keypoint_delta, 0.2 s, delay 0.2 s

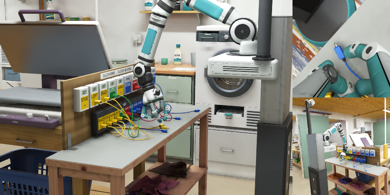R 69 498 2160, 35 90 -25, -74 43 52, 39, tips 0 28 101, 19 -7 147, 16 22 108, -16 22 108, -20 -6 147. Base. Camera 562, 0 18 98, 100 0 0

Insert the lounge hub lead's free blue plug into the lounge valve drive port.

R504514506486504491499499495t500500500i500500500m500500500r500500499l500500500 B500500500
